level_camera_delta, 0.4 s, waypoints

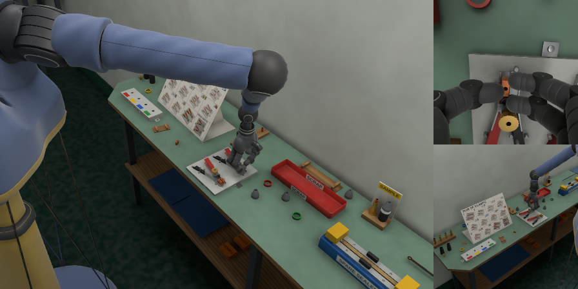R 139 1123 1255, 0 100 -1, -79 -1 -61, 3, tips 0 -13 158, 15 12 160, -15 12 160. Base. Camera 1163, 2 63 78, 100 -2 0

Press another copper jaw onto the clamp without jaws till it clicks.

R501507500500500500497t500505497i500498499m500496498 B500500500
